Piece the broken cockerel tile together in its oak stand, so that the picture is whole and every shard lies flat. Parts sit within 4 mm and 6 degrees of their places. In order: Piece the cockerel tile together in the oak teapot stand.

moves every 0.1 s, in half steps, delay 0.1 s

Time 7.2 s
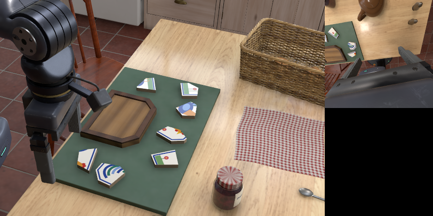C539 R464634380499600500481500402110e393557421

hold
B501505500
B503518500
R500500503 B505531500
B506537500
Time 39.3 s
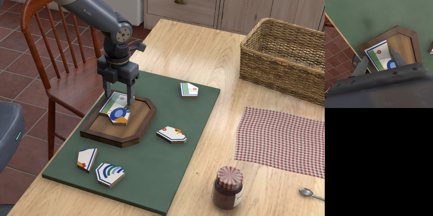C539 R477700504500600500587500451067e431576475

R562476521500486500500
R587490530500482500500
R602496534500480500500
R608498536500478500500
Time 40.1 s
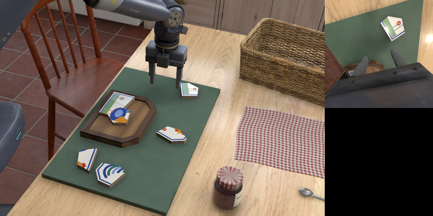C539 R516696517500600500597500476067e452601482

R569510524501486498500
R541514516501492498500
R518512506
R504506501
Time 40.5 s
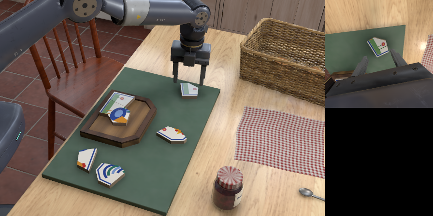C539 R529698522500600500599500485067e458614484

hold
hold
hold
hold
R498506499500498500500
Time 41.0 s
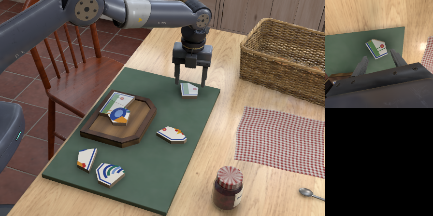C539 R529699522500600500599500484067e458614484

R498516499
R498524499
R498526499
R498524499498498499500
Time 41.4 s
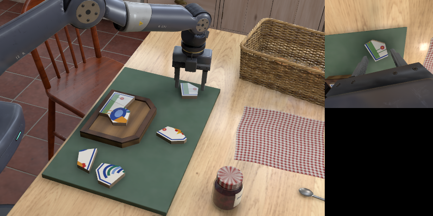C539 R529704522500600500599500485067e459617485

R497518498
R497510500
R498504499500502500478
R498500499
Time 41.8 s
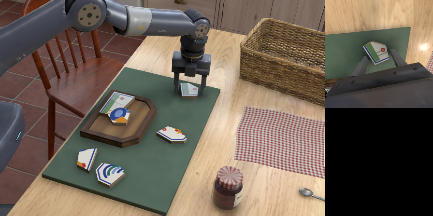C539 R529707522500600499599500486061e459619485

hold
hold
hold
R498490499501498498493
R497480498
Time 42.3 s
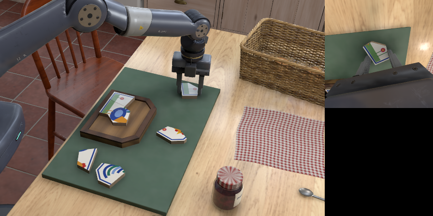C539 R529707522500600499599500486051e459618485

R494462495500502500500
R484450488500504500504
R465452474500506500500
R441466458500510500500
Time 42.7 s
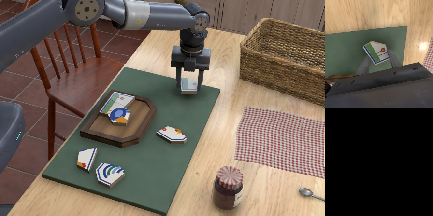C539 R527699520501600500599499484052e456608483

R422482444502514501500
R410492433502514501500
R404498428499516502500
R400498427499516502500
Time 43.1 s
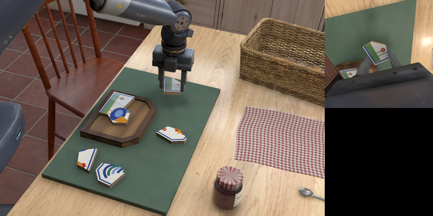C539 R510696508501600500597499475052e445588476

R403498430499516502500
R401498428499516502500
R403498430499516502500
R403498430499516502500
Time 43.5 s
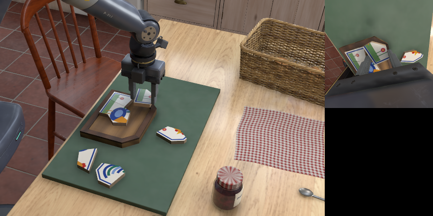C539 R489696493501600500593499463052e434575468

R406500429500516500500
R414502435500516500500
R431504448499512502500
R452508464499508502500
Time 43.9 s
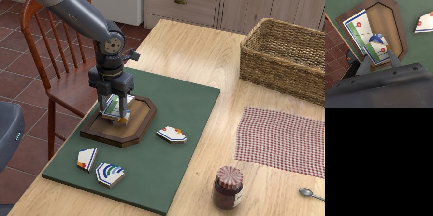C539 R470697480501600500588499452052e425568462

R474510481
R489510492500502500500
hold
hold
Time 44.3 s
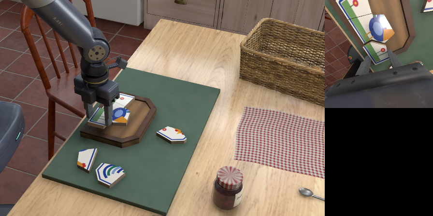C539 R465699476500600499587499450052e425567461

hold
R500500500
R499504502
R497508500
R498510499
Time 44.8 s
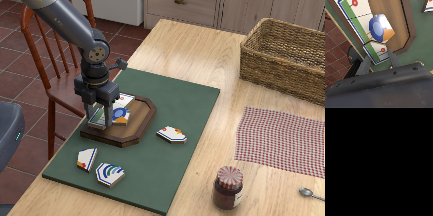C539 R465699477500600499586499450052e426568462

R498508499
R500506500
R499504502
R499502502
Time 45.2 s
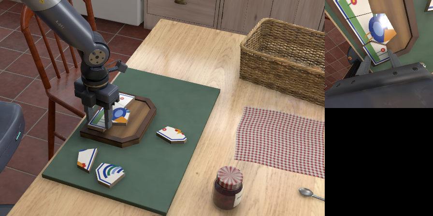C539 R465701477500600499586499450052e427569462

R500504500
R500506497
R500506497
R498504499
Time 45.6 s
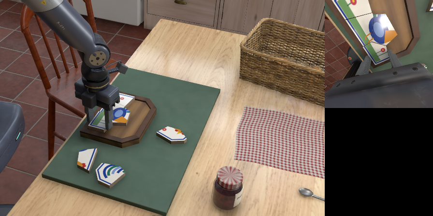C539 R465703477500600499587499450052e428569463

hold
R498500499
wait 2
R498500499500502500510
R498500499500502500505
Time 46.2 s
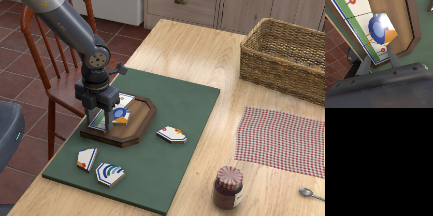C539 R465703477500600499586499450052e428570463

hold
hold
R498494499
R498488499
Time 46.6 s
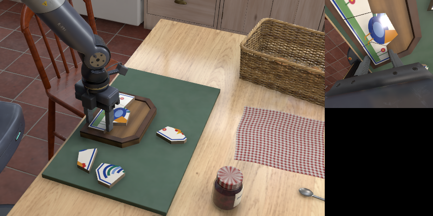C539 R465703477500600499586499449057e428570463

R501476496501502498522
R503462490503508500500
R504462475502522501500
R507476458500540500500
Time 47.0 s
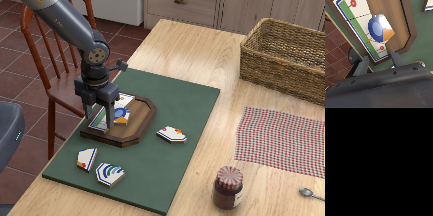C539 R465697476500600500584500445071e423566459

R510490443500554500500
R512496434500562500500
R513498430500568500500
R512500427502570501500
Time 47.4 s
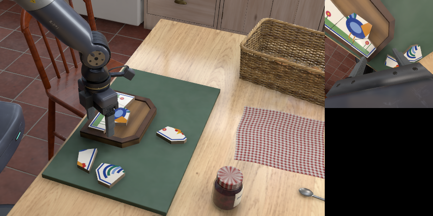C539 R468695463500600500555500416079e423565453

R512500427502570501500
R512500427500568500500
R513500430498568499500
R513500430498566499500
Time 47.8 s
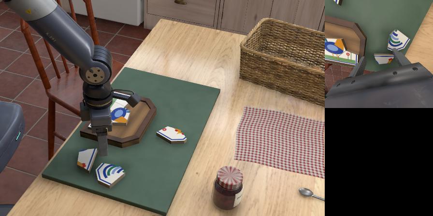C539 R470695448500600501505501400079e425566445

R512504441500556500500
R508512456500542500500
R503516472500526500500
R501514488498510499500
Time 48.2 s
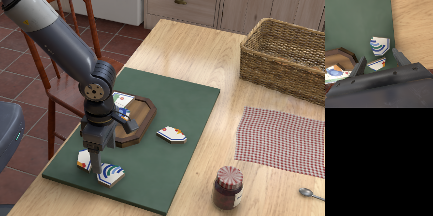C539 R472697437500600501467501405079e428568440

R500508497498502499500
R498504499500500500500
hold
hold
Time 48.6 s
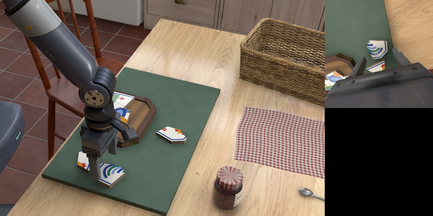C539 R473699436500600500465500406079e429568440

hold
R499506502
R499516502500498500500
R500526500
R498528499500498500500
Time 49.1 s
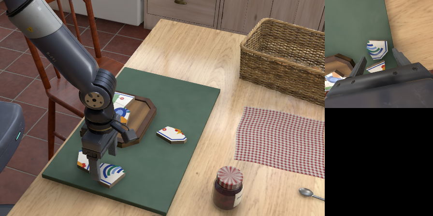C539 R473701436500600500466500406079e432570440

R498524499
R497520500
R500512500
R500506500500500500478
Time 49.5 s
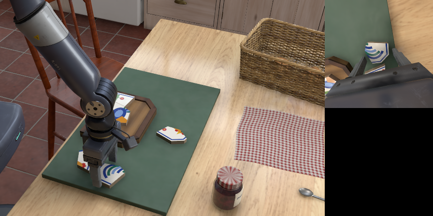C539 R472707436500600500466500406079e435572440

hold
hold
hold
hold
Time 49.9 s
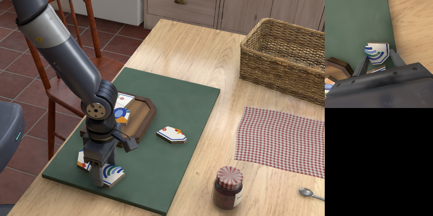C539 R473707436500600500466500406062e436573440

hold
R498498499500500500493
R498492499500500500504
R498482499
R499464502500496500500
R500450507500490500500
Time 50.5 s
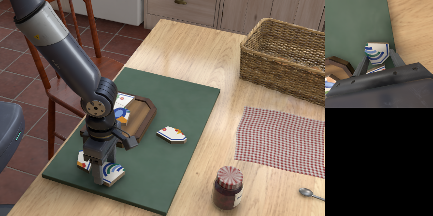C539 R473703436500600500467500405062e433571440

R504454518500474500500
R508470529500456500500
R514484538500442500500
R514494545500434500500
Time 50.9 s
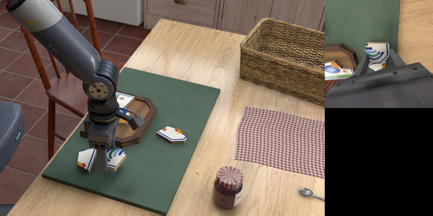C539 R475696442500600500496500400062e428568443

R514498548500428500500
R512500547500428500500
R512500547500428500500
R514498548501430498500
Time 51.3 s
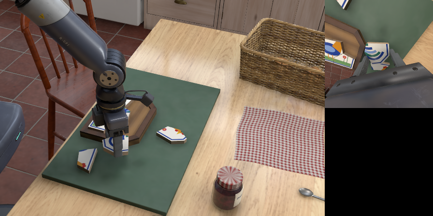C539 R477696451499600500543500410062e429568447

R515498546501430498500
R514498548500428500500
R514498548500426500500
R514498545500428500500
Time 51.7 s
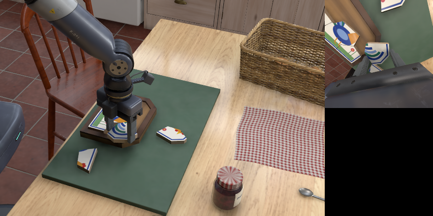C539 R481696463500600500587500450062e432570454

R514498545501430498500
R512500547501428498500
R512500547500428500500
R514498548500428500500
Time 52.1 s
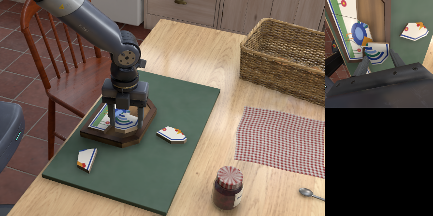C539 R484696472500600500600500495062e433572457

R514498545500428500500
R514498545500430500500
R515498546501428498500
R514498545501428498500
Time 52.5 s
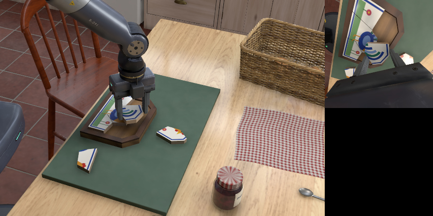C539 R488696483500600500585500552062e436575464

R512498547501428498500
R512498547500430500500
R512498544500432500500
R512500541501434498500
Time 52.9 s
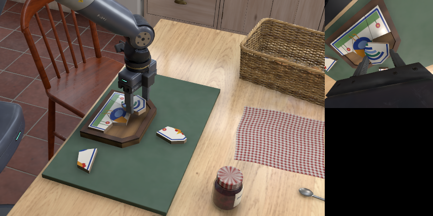C539 R492696493500600500547500588062e437578469

R510504533501446498500
R506508522500464500500
R503510510500482500500
R500510503
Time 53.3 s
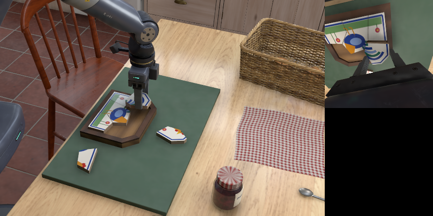C539 R493698499499600500519500598062e439581472

hold
R498498499500500500500
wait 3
R498502496500498500500
R498504496
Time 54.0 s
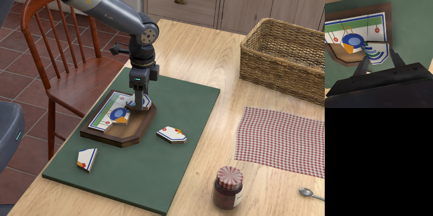C539 R494699499500600500519500598062e440581472

R500506497
R498506499
R497506498
R494506498
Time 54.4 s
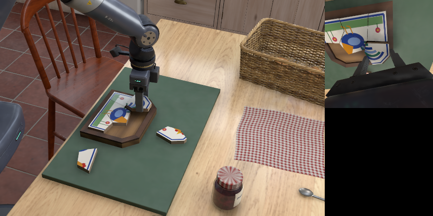C539 R493701499499600500518500598062e440582473

hold
R497502498
R497504498
R497506498
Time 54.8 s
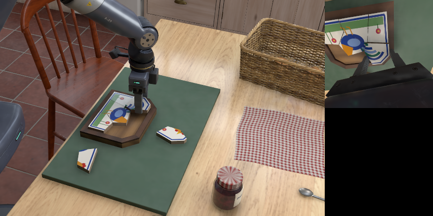C539 R493702498500600500518500598062e441582473

R498506499
hold
R498500499
hold
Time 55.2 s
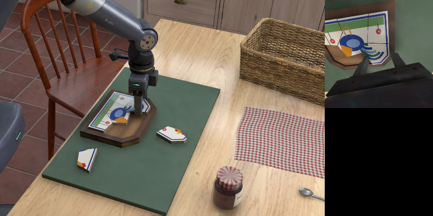C539 R493703498500600500518500598062e441583473

hold
R498500499500500500510
R498500499500500500505
hold
hold
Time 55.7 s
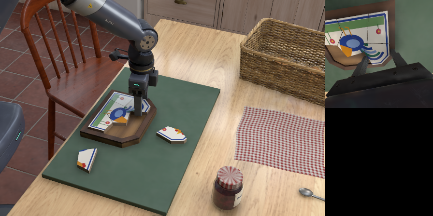C539 R493703498499600500518501598067e441583473

R498494499
R498486499
R501474496501502498500
R507460490501506498500
R519460474500518500500
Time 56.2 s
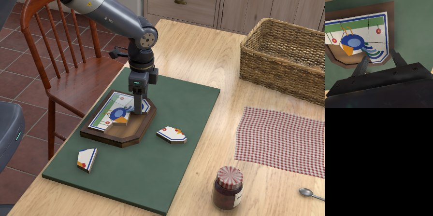C539 R493701498500600500518500598067e440581473

R538474456500534500500
R553490440500546500500
R561496428500552500500
R565498424500556500500
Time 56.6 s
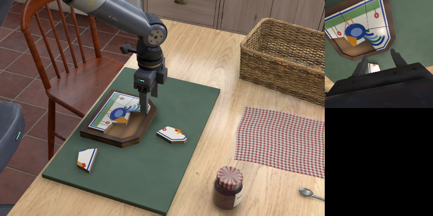C539 R502695488500600500545500589067e443582465

R565502424501556498500
R555506436498548499500
R542512451498536499500
R523516472500520500500
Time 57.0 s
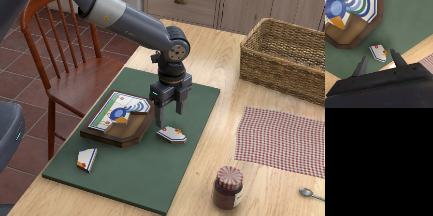C539 R515696473500600500575500566067e450587459

R508516486501508498500
R501510496
hold
R498498499500500500500
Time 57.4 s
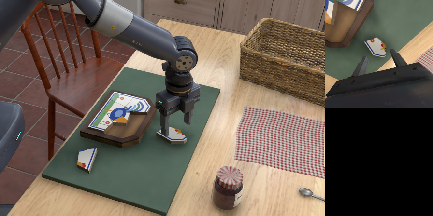C539 R517699471500600500579500561067e452589458

hold
hold
R497508500
R497516500
R496524499
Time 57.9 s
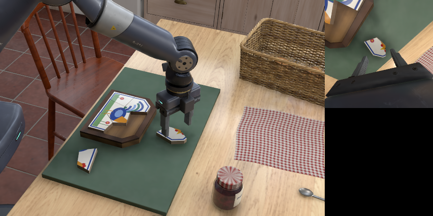C539 R517700471500600500579500561067e452589458

R497526498
R497524498
R498518499
R498510499
